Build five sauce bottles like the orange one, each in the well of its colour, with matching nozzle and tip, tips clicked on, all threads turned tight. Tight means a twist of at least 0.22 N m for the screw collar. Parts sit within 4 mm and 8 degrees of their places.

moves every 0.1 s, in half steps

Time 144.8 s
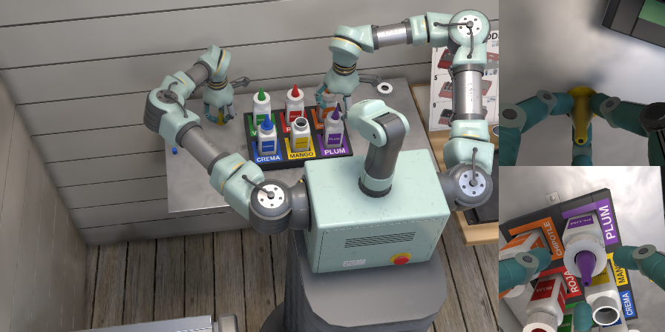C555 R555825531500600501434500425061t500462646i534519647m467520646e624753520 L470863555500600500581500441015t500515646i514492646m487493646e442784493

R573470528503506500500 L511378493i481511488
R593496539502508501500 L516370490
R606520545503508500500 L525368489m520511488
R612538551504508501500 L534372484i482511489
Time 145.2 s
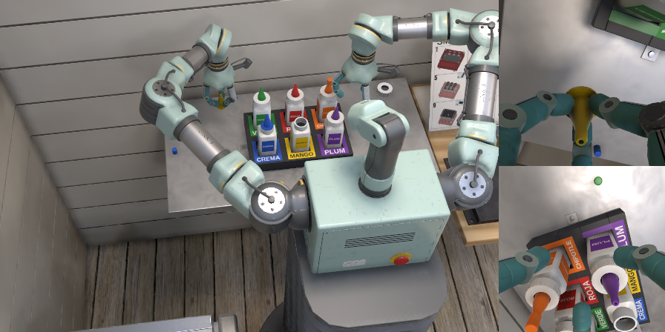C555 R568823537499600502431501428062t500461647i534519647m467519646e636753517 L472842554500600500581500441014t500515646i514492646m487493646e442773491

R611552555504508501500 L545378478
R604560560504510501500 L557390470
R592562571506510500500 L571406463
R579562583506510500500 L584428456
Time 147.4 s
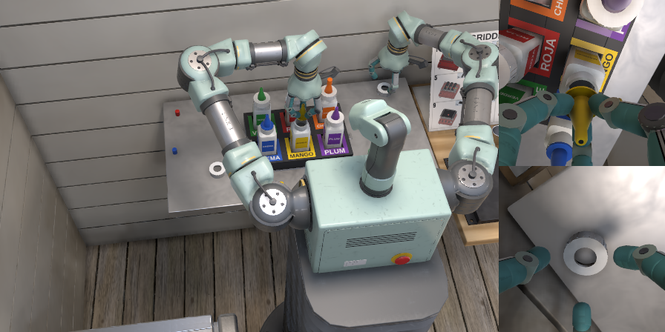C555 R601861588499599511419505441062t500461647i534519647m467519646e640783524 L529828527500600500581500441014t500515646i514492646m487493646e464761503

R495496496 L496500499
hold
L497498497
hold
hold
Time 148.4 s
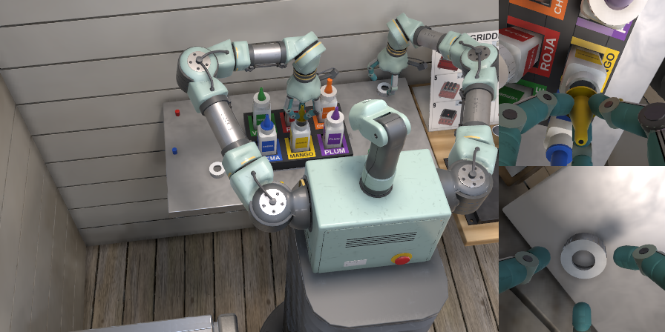C555 R601864587499599510419505441062t500461647i534519647m467519646e640785524 L529829527500600500581500441014t500515646i514492646m487493646e463762503

R500540497 L498526496
R500534497 L500522497
R500522497 L500516497
R500512497 L500510497
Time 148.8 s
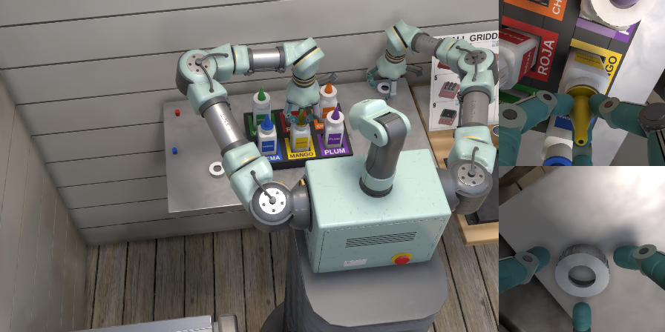C555 R601870588499599510420505441062t500461647i534519647m467519646e639789525 L529834527501600501581500441014t500515646i514492646m487493646e462765504

hold
hold
hold
R498498496t500506500i495498500m504498500 L500500497500498500500t500492497i490506495m510506495
Lt500501500i499500500m501500500
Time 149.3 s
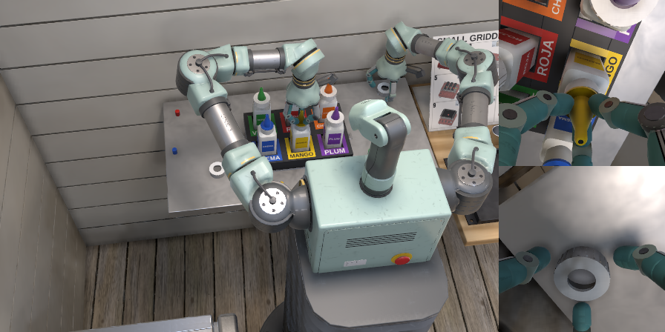C555 R601871588499599511419505441060t500462647i534519647m467519646e639790525 L529834527501600501581500441015t500515646i514492646m487493646e462766504

R498498496500498500500t500506500m504498500 Lt500501500i501499500m499499500
R500498497t500506500i496498500m504498500 L500498497500498500500t500503500i502499500m498499500
Rt500506500i496497500m504498500 L500484497500500500500t500503500i503498500m497498500
R500494497500498500500t500506500i496497500m504498500 L500462497500498500500t500507500i506497500m493496500
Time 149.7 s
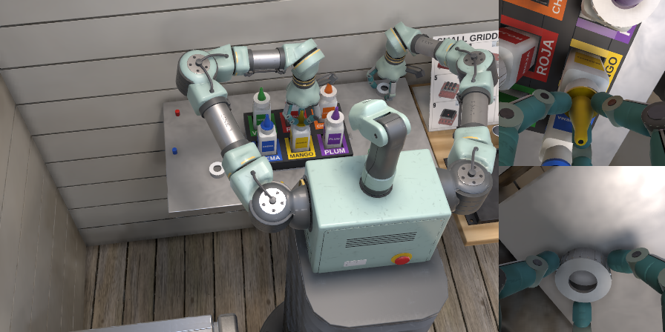C555 R601871588499599510420505440047t500471647i528516647m472516646e639790525 L529834527501600500582500442020t500518646i516490646m485491647e463765504

R498478496t500506500i496497500m504498500 L494430498500484500500
R498458493500494500500t500504498i495497498m504497498 L486408498500466500500
R490430478500480500500t500510496i487492495m512492496 L469406500501452498500
R480410459500462500500t500516493i479488490m519488491e518434489 L450420500501446498500
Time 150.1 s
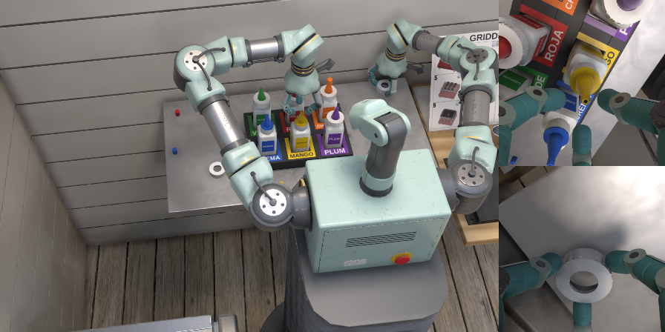C555 R601866587498599510423505437043t500473647i527516647m473516646e640786524 L527821528501600501589500455032t500524646i521488646m479488647e461758500

R465400436500444500500t500517493i479488490m520488491 L425450502500438500500
R455400417500432500500 L402476504500430500500
R445410404500424500500i480488491 L384506507500416500500
R442416398500420500500 L374528509501406498500
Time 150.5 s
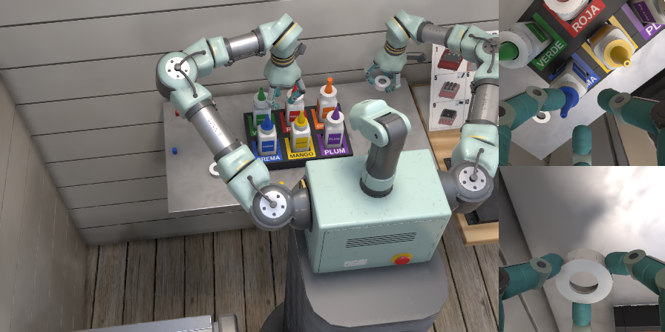C555 R594849575494599509450505413042t500473646i526516646m474515646e645773520 L512816529501600501600499494033t500524646i521487646m479488647e450757492

R438422394500416500500m520490491 L373544510500400500500
R435426395498412499500 L375552514500396500500
R429428398498410499500 L378556520500392500500
R423428403497408500500 L380556527503390500500
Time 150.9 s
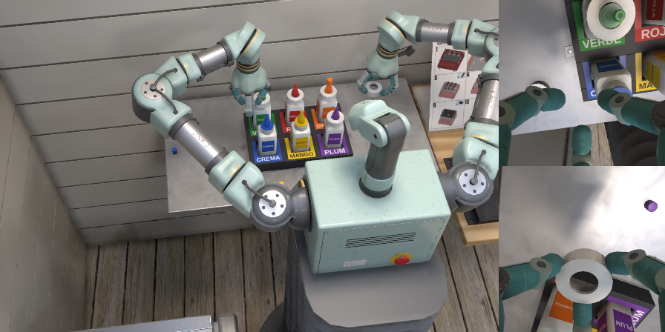C555 R582837557491599506499506400042t500473646i526516646m474515646e647763517 L490824531501600502585499552033t500524646i521487646m479488647e437765483

R415428412499408502500 L382558536503388500500
R407428418499408502500 L386556545501388498500
R401428429500408500500 L389556553501388498500
R395428435500410500500 L393556561501390498500
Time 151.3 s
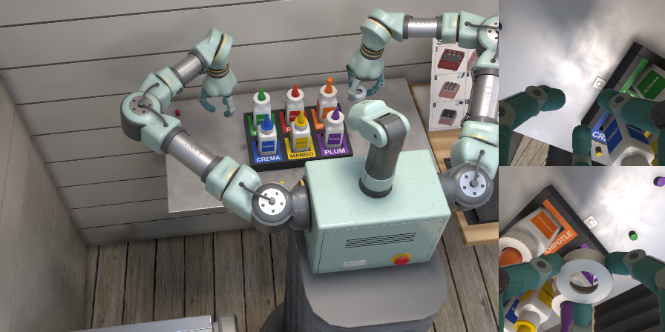C555 R567825543489599500551505414042t500473646i526516646m474515646e638755517 L470834539501600502535498594033t500524646i521487646m479488647e431774478

R389430445500412500500 L399556569503392497500
R385432450499414502500 L404556573503394497500
R384442454499418502500 L408556577503398497500
R386454455499424502500 L411558580503402500500
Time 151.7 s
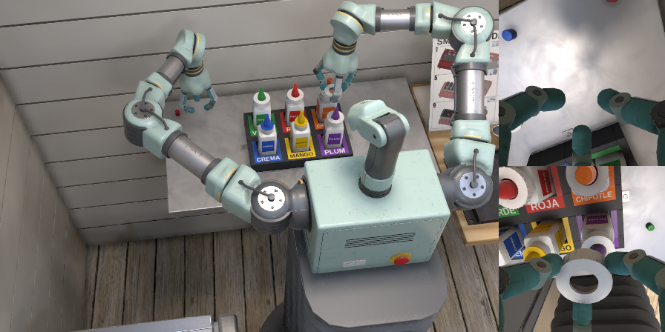C555 R547814534491599495586505450042t500473646i526516646m474515646e620749518 L453844551501600503473497596033t500524646i521487646m479488647e432781482

R397478460500436500500 L415560578503410500500
R415502467500448500500 L422562573503418500500
R440530475500458500500 L437560559504432498500
R462546483499466502500 L455554543503446500500
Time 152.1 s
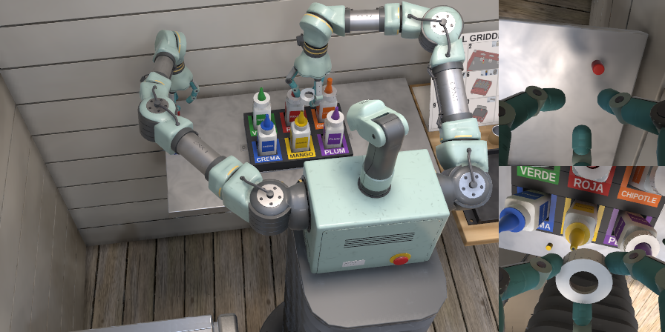C555 R531813528494599492598504482042t500473646i526516646m474515646e604748518 L439855564500600504430497571033t500524646i521487646m479488647e439789491

R482544490500476503500 L475540526503466500500
R494532495500486503500 L490524512503480500500
R501516496502492501500 L499510502
hold
